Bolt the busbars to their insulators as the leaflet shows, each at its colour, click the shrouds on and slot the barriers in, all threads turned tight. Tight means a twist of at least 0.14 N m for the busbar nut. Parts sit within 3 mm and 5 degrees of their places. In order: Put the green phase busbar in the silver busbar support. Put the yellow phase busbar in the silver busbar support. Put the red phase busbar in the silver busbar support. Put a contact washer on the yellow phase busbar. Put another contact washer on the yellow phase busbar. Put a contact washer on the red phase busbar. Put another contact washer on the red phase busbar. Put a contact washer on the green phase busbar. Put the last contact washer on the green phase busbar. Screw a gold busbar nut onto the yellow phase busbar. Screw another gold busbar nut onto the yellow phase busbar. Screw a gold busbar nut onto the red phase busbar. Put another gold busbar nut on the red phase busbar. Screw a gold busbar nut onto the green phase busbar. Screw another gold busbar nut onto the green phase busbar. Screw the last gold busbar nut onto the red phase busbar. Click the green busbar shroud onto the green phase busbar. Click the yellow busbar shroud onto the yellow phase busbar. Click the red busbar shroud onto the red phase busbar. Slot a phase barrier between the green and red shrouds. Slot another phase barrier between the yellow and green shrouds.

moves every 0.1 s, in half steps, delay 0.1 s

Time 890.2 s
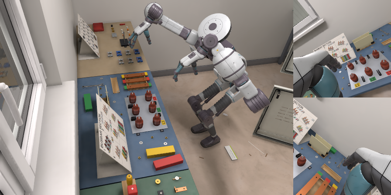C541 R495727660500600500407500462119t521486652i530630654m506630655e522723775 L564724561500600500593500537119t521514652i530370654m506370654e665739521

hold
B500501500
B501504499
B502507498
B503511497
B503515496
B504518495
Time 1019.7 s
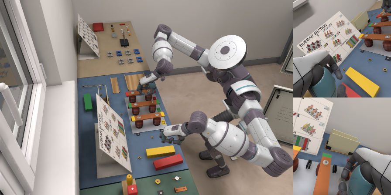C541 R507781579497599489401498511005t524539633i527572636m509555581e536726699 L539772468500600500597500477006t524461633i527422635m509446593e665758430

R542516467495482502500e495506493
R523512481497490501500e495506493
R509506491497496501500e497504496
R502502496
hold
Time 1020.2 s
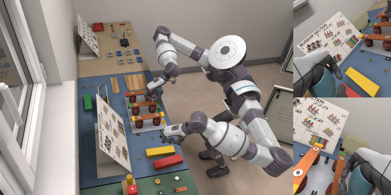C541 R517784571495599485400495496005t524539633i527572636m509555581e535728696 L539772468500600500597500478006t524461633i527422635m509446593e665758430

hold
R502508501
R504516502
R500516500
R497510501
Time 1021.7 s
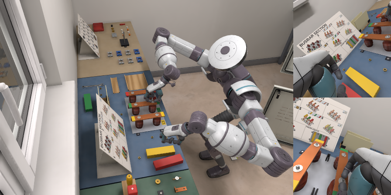C541 R517790571495599484400495497005t524539633i527573635m509555581e534731697 L539772468500600500597500478006t524461633i527422635m509446593e665758430

Rt501502500i501498499
Rt500501500i500499500
Rt500499500i500501500
hold
Rt500498500i500501500
Rt500498500i500502500
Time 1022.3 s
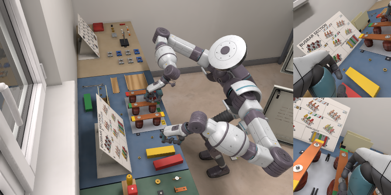C541 R517790571495599484400495497005t524539633i527574635m509555581e534731697 L539772468500600500597500478006t524461633i527422635m509446593e665758430

Rt500497500
hold
L501502503
R500492500t500498501 L500510513500498500500
R500484500e504488500 L499520529499494502500
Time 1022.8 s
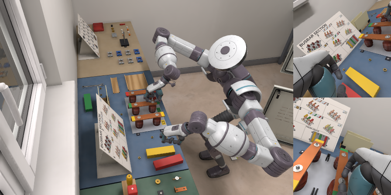C541 R517790571495599484400495497009t524536633i527575635m509555581e534731697 L539772468500600500597500477006t524461633i527422635m509446593e665758430

R500470500t500501500i499502500m500499504e508478502 L500532547501490503500
R500462504t500503500m500500507e511476505 L500544565500488504500
R495470527500496500500t500503500m500500508 L500552574500486504500
R488484554503492499500m500500506 L500554579502486505500
R481492580503486499500t500502500m500500504 L500554583502486505500
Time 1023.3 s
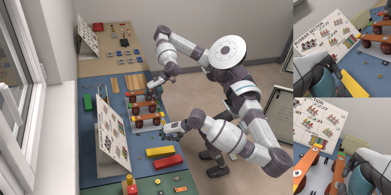C541 R517783573495599484400495495008t524537633i526577635m509554588e536728700 L539782482498600500599502487006t524461633i527422635m509446593e665759429

R477490596504484500500e552524603 L499552580500484504500
R478488604504482500500m500500502e565522610 L501552577500484504500
R478486604504482500500 L500548570500486504500
R478488604504482500500 L501538555500490504500
R476490603504482500500e565556588 L499526538501494503500
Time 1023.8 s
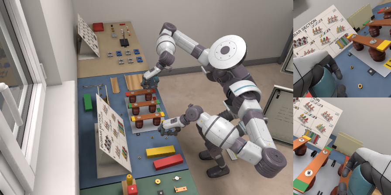C541 R511780599497599488402495480006t524539634i526577635m509554593e551735727 L539796503493600500600507501006t524461633i527422635m509446593e657761429

R476490603505482498500e565554579 L499514520
R476490603505482498500e569542571
R478486604506482501500e573532567
R478488603506482501500e568530555
R478488603504484500500e568528551
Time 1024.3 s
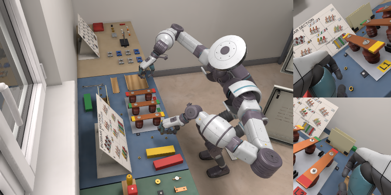C541 R505777627499600492407496463006t524539633i526577635m509554593e570747748 L539799508492600500600508504006t524461633i527422635m509446593e654761430

R476490603504484500500e562524541
R476490603507482499500e556522536
R476488603507482499500e552520531
R477488601504482500500
R480490595504484500500
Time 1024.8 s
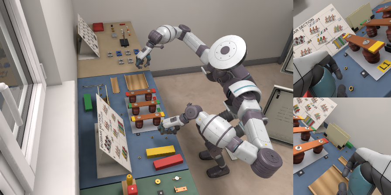C541 R499774655500600497415499448006t524539633i526577635m509554593e586754759 L539799508492600500600508504006t524461633i527422635m509446593e654761430

R485492573504488500500
R489496548504492500500
R494498524
R497498510
hold
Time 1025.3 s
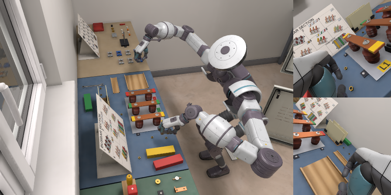C541 R495772673500600500420500440006t524539633i526577635m509554593e593757763 L539800508492600500600508504006t524461633i527422635m509446593e654761430

hold
hold
L498516504500498500500
L495536506500496500500
L494552508500494500500
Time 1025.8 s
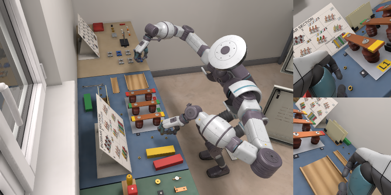C541 R495772673500600500420500440006t524539633i526577635m509554593e593757763 L539802509492600500600508505006t524461633i527422635m509446593e654762430

L494560508498494499500
L497548505
L499530502
L501512498e505494498
L501504498t500501500e505492498
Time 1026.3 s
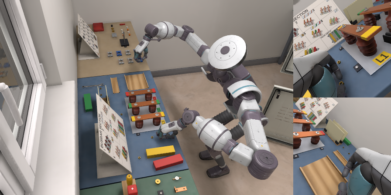C541 R495772673500600500420500440006t524539633i526577635m509554593e593757763 L538813510493600499599507508006t524460633i527422635m509446593e651765430

L500504500
hold
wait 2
L500500500t500500501i500501500
L500496500t500496501i500504500
L500496500
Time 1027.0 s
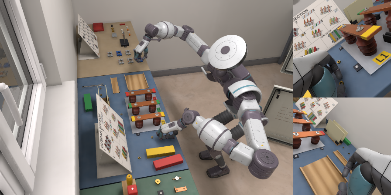C541 R495772673500600500420500440006t524539633i526577635m509554593e593757763 L538813510493600499599507508006t524460633i527423635m509446593e651764430

Lt500496500i500505500
L500498500t500497500i501505500
Lt500497500i501505500
Lt500500499i500501499
Lt500497498i500503498m500500497
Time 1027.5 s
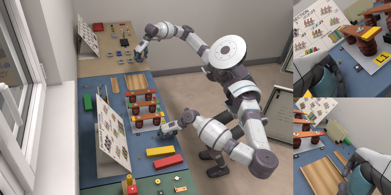C541 R495772673500600500420500440006t524539633i526577635m509554593e593757763 L538812510493600499599508508000t524456634i527429636m509446593e651764430

Lm500501496
L500496500t501495498i501505498m500501496
L500492500t501494498m500500496
L500484500t501494497i501506497m500500496
L499474502500498500500t501493497i501507497m500500496
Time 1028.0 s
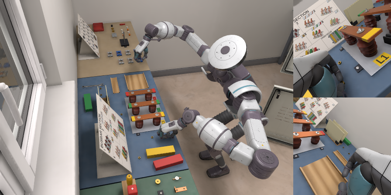C541 R495772673500600500420500440006t524539633i526577635m509554593e593757763 L538811510493600499599507508000t524456633i527429635m509446587e651764430

L493462514500492500500t501492496m500500496
L487450529500484500500i501508496m500500496
L480434544500476500500
L477420553500470500500m500499497e393456524
L472420564500468500500e375446537
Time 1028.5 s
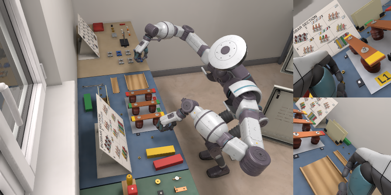C541 R495772673500600500420500440006t524539633i526577635m509554593e593757763 L535798517492600499597508522000t524456633i527429636m509446582e640760432

Re503498499 L468426571498466499500e364444549
L463448580498468499500m500499498e357448564
L461474584498470499500e362458571
L470494568498478499500e396472561
L480504544498486499500
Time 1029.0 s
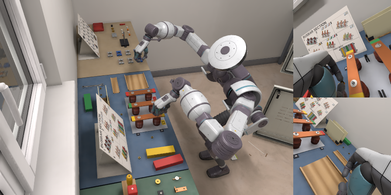C541 R495772673500600500420500440006t524539633i526577635m509554593e593756763 L526784536493600497587507549000t524456633i527429636m509444578e605747445

L492504520
L498502508499496502500
L499500502
L499500502500500500500
hold
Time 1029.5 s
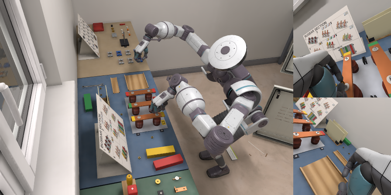C541 R495772673500600500420500440006t524539633i526577635m509554593e593756763 L524785540493600496584508553000t524456633i527429636m509444578e596745451

hold
L499504497
L499508497
L499512497
L499512497
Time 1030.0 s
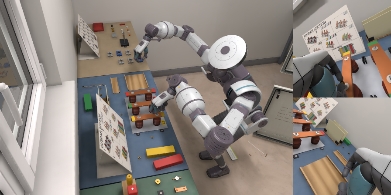C541 R495772673500600500420500440006t524539633i526577635m509554593e593756763 L524786540493600496584508553000t524456633i527429636m509444578e596746451

L499510497
L500510500
L500510500
L498512499
hold
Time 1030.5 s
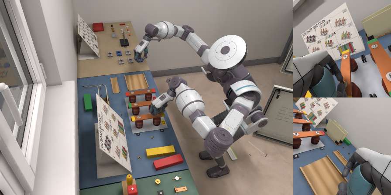C541 R495772673500600500420500440006t524539633i526577635m509554593e593756763 L524789540493600496584508553000t524456633i527429636m509444578e596747451

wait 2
Lt501496498i501504498
Lt501500500i500501500
Lt500501500i500499500
Lt500501500
Lt500501500i500498500
Lt500502500i500498500
Lt500505500i499495500m500500501
Lt500505500i499495500m500501506
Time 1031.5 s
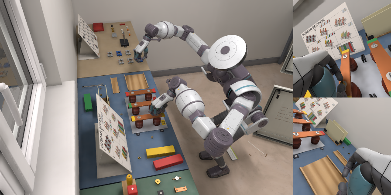C541 R495772673500600500420500440006t524539633i526577635m509554593e593756763 L524789540493600496584508553003t524459633i527427636m509444578e596748451

Lt500502500m500500507
Lm500500507
L505502494m500500507
L511504483m500501506
L517504484m500501505
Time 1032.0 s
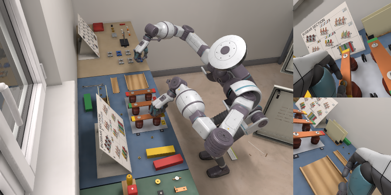C541 R495772673500600500420500440006t524539633i526577635m509554593e593756763 L525790539493600496584508553008t524462633i526422636m509445589e597748450

L522502496e514498491
L511500517e493488505
L486500540
L465502538
L455502513
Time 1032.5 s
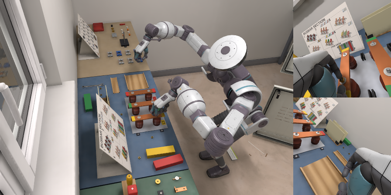C541 R495772673500600500420500440006t524539633i526577635m509554593e593756763 L525790542493600496584508553009t524462633i526420636m509446593e596747451

L473500479
L508498454
L534498461e549500467
L544502484t497496499
L525504517
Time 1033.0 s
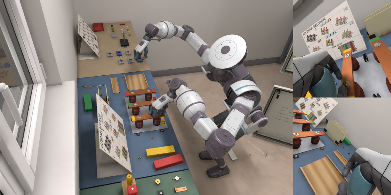C541 R495771673500600500420500440006t524539633i526577635m509554593e594756763 L525789537493600496584508553008t524463633i526422636m509446593e598748449

L492504546t500499500
L466500541
L458500512
L473500477i500501499e512498490
L508498454
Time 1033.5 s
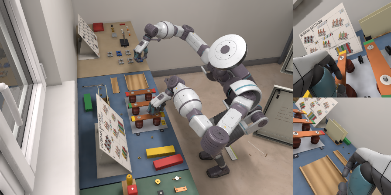C541 R495772674500600500420500440006t524539633i526577635m509554593e594756763 L521790543494600496584508553007t524461633i526422636m509446593e592748453

L534498461
L541500485
L525502517t498497499
L495500545t500499500
L468500540e457488532
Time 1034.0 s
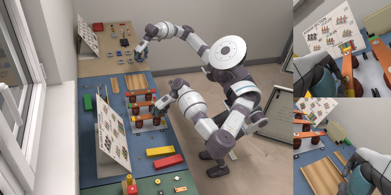C541 R495772673500600500420500440006t524539633i526577635m509554593e593757763 L527790539493600496584508553007t524461633i526422635m509446593e599748449

L458502512
L473500479
L506500454
L532498460
L544502484t495497499
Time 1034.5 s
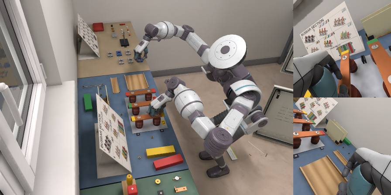C541 R495772674500600500420500440006t524539633i526577635m509554593e594756763 L523790538494600496584508553011t528465634i526422635m509446593e596748451

L527504518e496492503
L493502544e461486527
L466498539t501500500
L456500511t501500500
L473500479
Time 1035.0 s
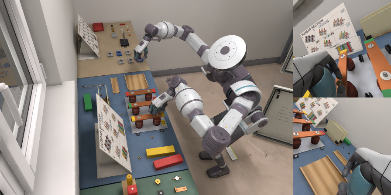C541 R495772673500600500420500440006t524539633i526577635m509554593e593757763 L523790543493600496584508553007t524461633i526422635m509446593e594747453

L508500454
L534498461e549500467
L544502484t495497499
L527502518
L493502544
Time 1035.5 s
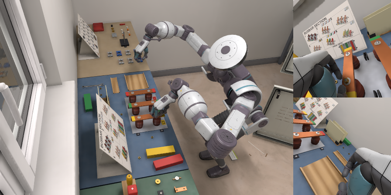C541 R495771673500600500420500440006t524539633i526577635m509554593e594756763 L527790537493600496584508553007t524462633i526422635m509446593e600748448

L466500539
L457502514
L473502479e508502493
L506498454e541500472
L523498456
